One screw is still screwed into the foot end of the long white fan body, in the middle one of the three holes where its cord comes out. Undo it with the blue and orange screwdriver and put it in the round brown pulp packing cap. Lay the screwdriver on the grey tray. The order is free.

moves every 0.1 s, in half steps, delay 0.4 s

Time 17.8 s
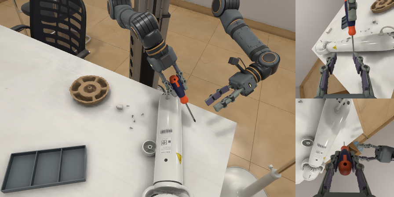C548 R535612373555580477579459545030e477589460 L570623365424548456484552584050e589580466

R466508589515490523500
R488526556514492519500
R500524529
hold
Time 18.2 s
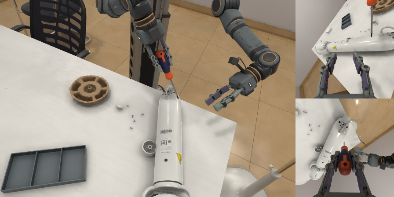C548 R522602392547586483581464546030e464588467 L570622365424548456484552584050e589579466

hold
hold
hold
R501502504500502500500
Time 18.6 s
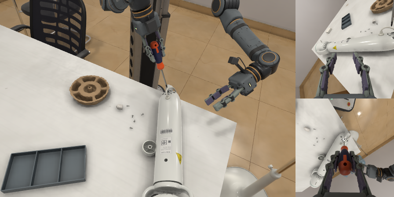C548 R518604403539592492583469547030e469588475 L570622365424548455484552584050e589579466

R503508503504510499500
R505508503516538497500
R504504499530570495500
R500498500539596492500
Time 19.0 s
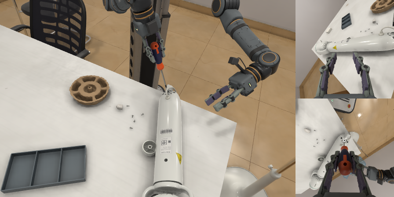C548 R518604403538592493583470547030e471588476 L570622365424548456484552584050e589579466

R499496502541606492500
R499498502543608491500
R501498502543608491500
R501498502543608491500
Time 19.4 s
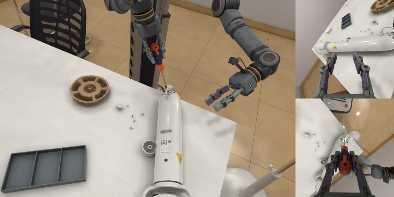C548 R519606403537592493589466531030e473588476 L570622365424548455484552584050e589579466

R501498502541604492500
R499498502529576493500
hold
R499498502506514498500
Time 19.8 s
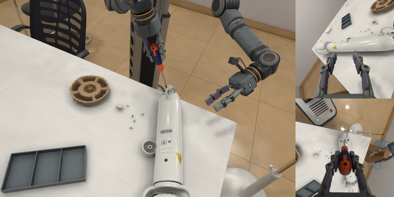C548 R519606403537592493587462467030e473588476 L570622365424548455484552584050e589579466

hold
hold
hold
R502508499502506499500
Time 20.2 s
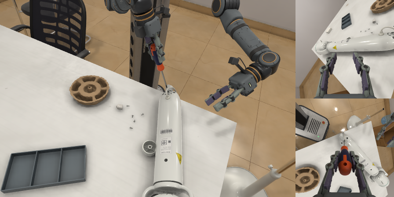C548 R519606403538592493560470426030e472588476 L570622365424548456484552584050e589579466

R505518496504512499500
R508526493506512498500
R511528495
R511526497
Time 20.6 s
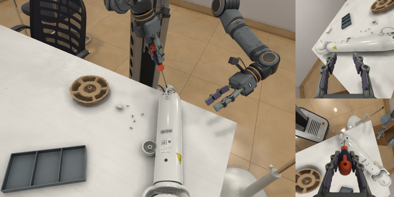C548 R519606403538592493559470425030e472588476 L570622365424548455484552584050e589579466

R512526498
R511524501
R511524501
R507516502
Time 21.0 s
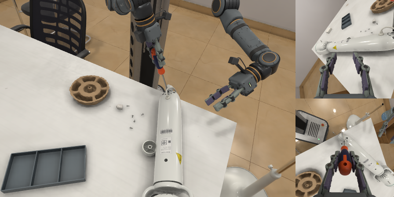C548 R520610402538592494554472421030e474588477 L570622365424548455484552584050e589579466

hold
hold
hold
R502502501498496501500
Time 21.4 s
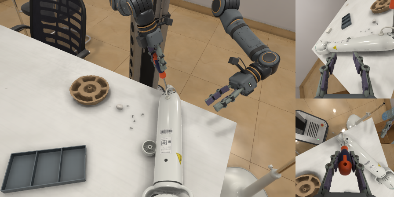C548 R522614402538592494554472421030e477588479 L570622365424548455484552584050e589579466

R503508503496492499500
hold
hold
hold
R501498502500498500500
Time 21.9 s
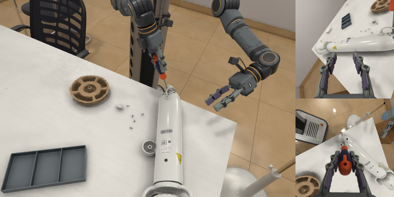C548 R522615402538592493555472421030e478588480 L570622365424548455484552584050e589579466

hold
hold
hold
R499500502498492501500
R499500502492478502500
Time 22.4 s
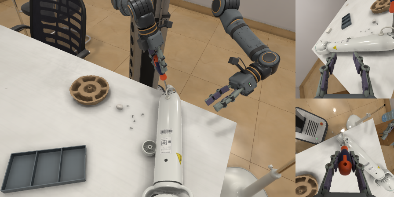C548 R523616402538592493557470423030e479588481 L570622365424548455484552584050e589579466

R497502503486466502500
R497502505484462503500
R499500502489470503500
R501500504493482504500
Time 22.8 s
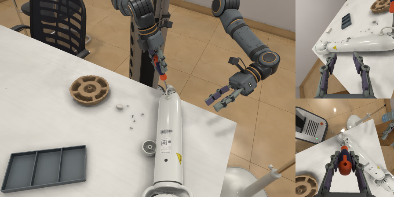C548 R523616402538592493558470424030e479588480 L570622365424548455484552584050e589579466

hold
hold
R497502503500498500500
hold
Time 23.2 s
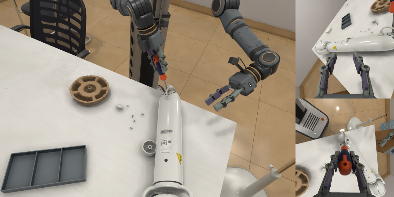C548 R522616402539592493570465438030e477588481 L570622365424548455484552584050e589579466

hold
hold
hold
R499506502
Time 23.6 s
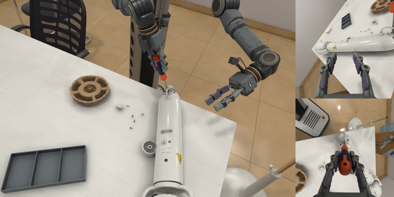C548 R523616402538592493573465441030e479587481 L570622365424548455484552584050e589579466

R499508502499494502500
R501510502487466506500
R499512504473434508500
R499510502461402510500
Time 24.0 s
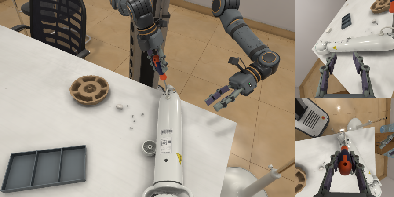C548 R522616402539592493573464442030e477588481 L570622365424548455484552584050e589579466

R499510504453386512500
R499508504450378513500
R499508504452382512500
R499508502466414510500
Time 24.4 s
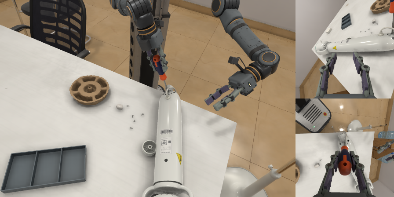C548 R522617402540592492583461461030e477587481 L570622365424548455484552584050e589579466

R499508502481450508500
hold
hold
hold
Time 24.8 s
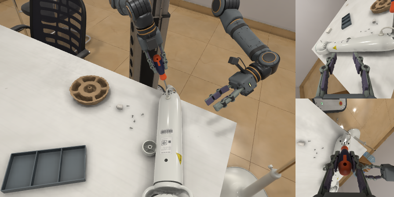C548 R522617402540591492588464530030e476587481 L570622365424548455484552584050e589579466

hold
R501506502493482506500
R499502502479448508500
R499500502466414510500
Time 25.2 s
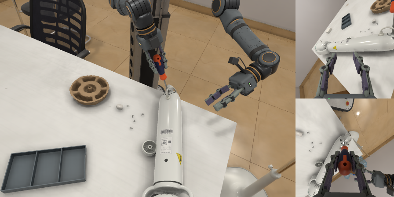C548 R522617403540591493584467544030e476587481 L570622365424548455484552584050e589579466

R497498503455392511500
R498498501453384512500
R499500502452382512500
R497502503451384511500
R499500504451384511500
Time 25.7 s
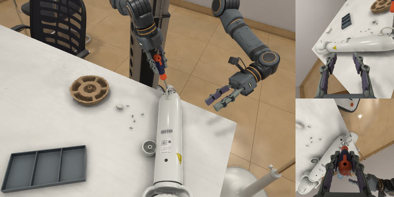C548 R522617403539592493573474563030e477587481 L570622365424548455484552584050e589579466

R499500502451382511500
R496502501451382511500
R498502499453382510500
R498502499453382510500 L501498502
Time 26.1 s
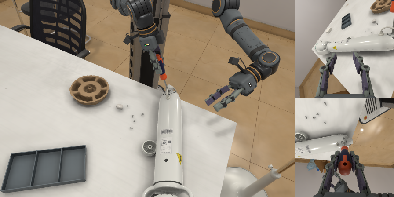C548 R522617403539592493519499598030e477587481 L570622365424548456484552584050e589579466

R499502502451382511500
R499500502451382511500
R499500502451382511500
R499502502451382511500
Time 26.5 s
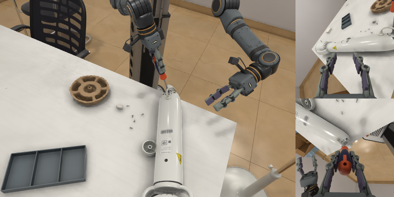C548 R522617402539592493456526586030e476587481 L570622365424548456484552584050e589579466

R500502500461402510500
R501502502475436507500
hold
hold
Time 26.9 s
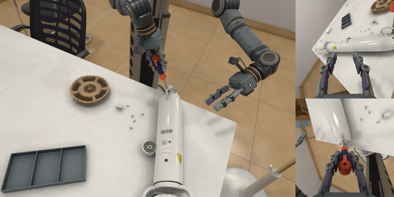C548 R522617402539592492414539532030e476587481 L570622365424548455484552584050e589579466

hold
hold
R501498502
R502496499
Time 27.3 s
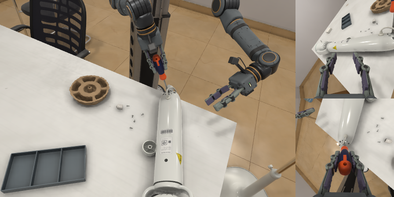C548 R522617402539592492408538485030e477587481 L570622365424548455484552584050e589579466

R500492500
R498490501504506501500
R497490503518542497500
R495494506533584492500
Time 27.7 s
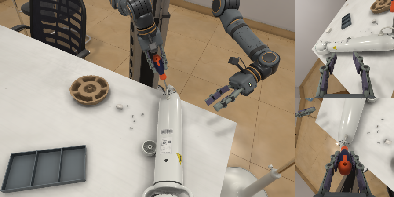C548 R522617402539592492409537484030e477587481 L570622365424548455484552584050e589579466

R497498505547618490500
R499500504553630490500
R499498504555634490500
R499498504555634490500
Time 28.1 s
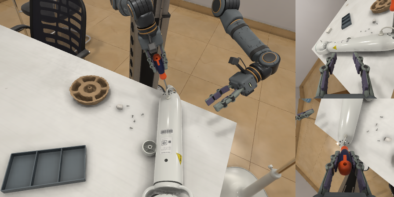C548 R522616402538592494407538496030e478588480 L570622365424548456484552584050e589579466

R500498506555636490500
R500498506555636490500
R502496506555636490500
R503496503555634490500
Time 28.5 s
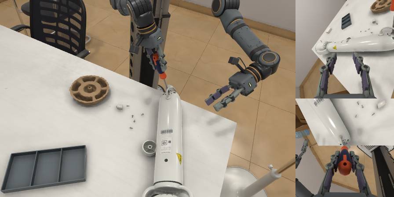C548 R522616402538592493433533567030e477588480 L570622365424548456484552584050e589579466

R502496501555634490500
R502498501555634490500
R502498499557636489500
R502496499557636489500
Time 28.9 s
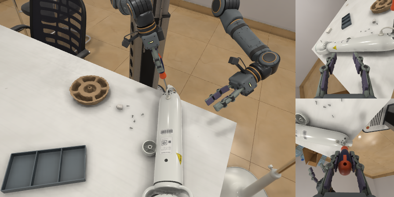C548 R522616403538592493502507600030e478587482 L570622365424548455484552584050e589579466

R503496503555636490500
R503496503555636490500
R503498503555636490500
R502496499555636490500
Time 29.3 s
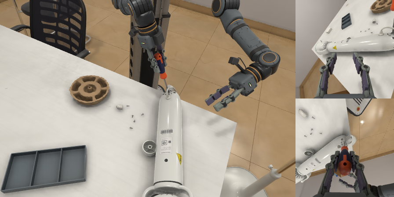C548 R522616403538592493569477569030e479587482 L570622365424548455484552584050e589579466

R499496498555634490500
R499498498555634490500
R498500499555634488500
R498500501555636488500
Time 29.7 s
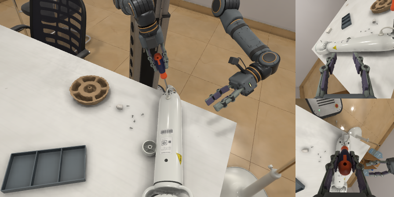C548 R523615403538592493592462493030e481587482 L570622365424548455484552584050e589579466

R498498501555636490500
R498498501555636490500
R498498501555636490500
R498498501555636490500
